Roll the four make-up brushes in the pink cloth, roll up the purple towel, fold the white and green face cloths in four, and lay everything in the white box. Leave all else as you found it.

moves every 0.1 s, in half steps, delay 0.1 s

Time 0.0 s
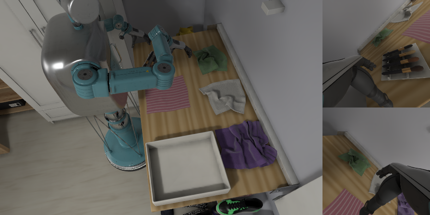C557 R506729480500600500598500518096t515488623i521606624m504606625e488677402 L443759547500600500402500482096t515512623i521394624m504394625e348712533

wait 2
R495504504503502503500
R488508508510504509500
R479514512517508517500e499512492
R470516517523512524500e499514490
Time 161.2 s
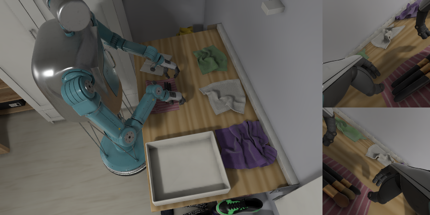C557 R498777435502599511600497509028t515526624i521568625m504569625e435730363 L493776486503599490400503491025t515472624i521434625m504431625e403727527

R501510508t500499500 L499514515m500501500
L499508509i500498500
hold
R500500500i500501500
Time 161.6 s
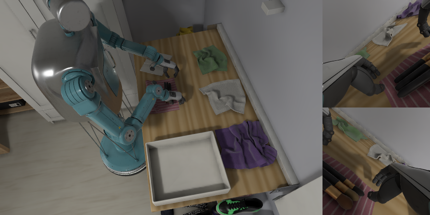C557 R498778436502599511600497509028t515525624i521568625m504569625e435730364 L493778489505599490400504491028t515475624i521432625m504432625e402727528

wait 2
R500502500497500499500 L499504498
R497506499 L499508498
R497512499 L497512499
R497516497498502501500 L497514497503500501500
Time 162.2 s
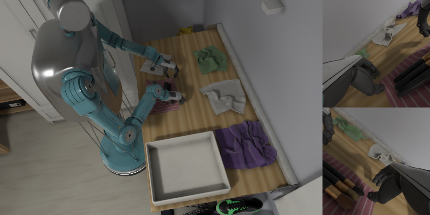C557 R498779436503599510600496509029t515525624i521569625m504569625e435730365 L493779489505599490400504491028t515475624i521432625m504432625e402727527

R499516496 L499516496
R499516496 L499516498
R499512496 L499514498
R499510498497500499500 L499510498502498499500
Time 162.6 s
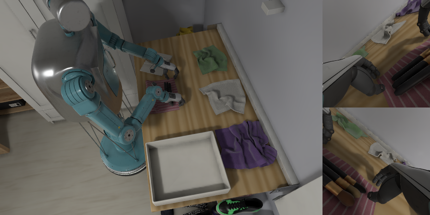C557 R497783435503600509600497508029t515525624i521569625m504569625e434731365 L492783488504599491400503491028t515475624i521432625m504432625e402728526

R499506498 L499506498
hold
hold
hold
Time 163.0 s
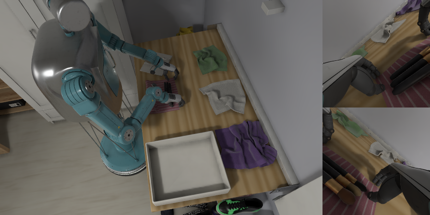C557 R497783435503600508600496508029t515525624i521569625m504569625e434731365 L492784488505600492401504490028t515475624i521432625m504432625e402728525

hold
R500502500 L500502500
R500504500 L500504500
L500506500
Rt500501500i500501500m500501500 Lt500497500i500501500
R501504502t501506499i500497500m500499500 Lt501491498i500504499m500502499
Rt500502500i500499500 L500504500t501486497i499508498m500504499
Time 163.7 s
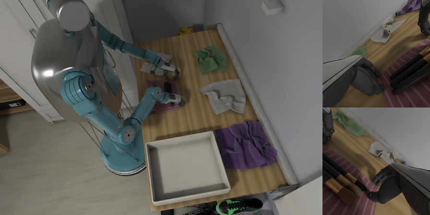C557 R497784435503600508600496508028t515526624i521569625m504569625e434731365 L492784488504600492401504490025t515473624i521433625m504432625e402728525

Rt501504499i500498500m500499500 Lt501486496i499508498m500505499
Rt501511497i499494498m500496499
Rt500499500i499500500m500501500 L500502500t500498500i500502500
R500504500t500503500i500498500m500499500 Lt499512503i501494502m500497501
